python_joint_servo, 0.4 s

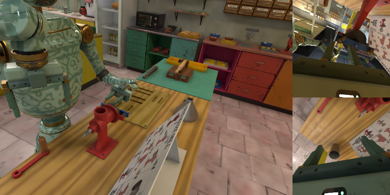R joints 136 58 -113 112 -104 114 -137, 410 -287 340, 0 0 -100, 50 87 0, 110. L joints 8 24 -14 107 134 -83 -44, 373 70 155, 1 -100 0, 99 1 -16, 38. Torso joints 372. Base. Camera 799 -523 622, -32 80 -51, 90 43 10
right.servo_j([2.377, 1.006, -1.980, 1.951, -1.820, 1.995, -2.397])
right.gripper.move(0.110)
left.servo_j([0.139, 0.416, -0.236, 1.866, 2.341, -1.455, -0.760])
left.gripper.move(0.038)
torso.move(0.372)
base.move(0.000, 0.000, 0.000)

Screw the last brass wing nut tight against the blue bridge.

left.servo_j([0.159, 0.515, -0.335, 1.866, 2.391, -1.333, -0.386])
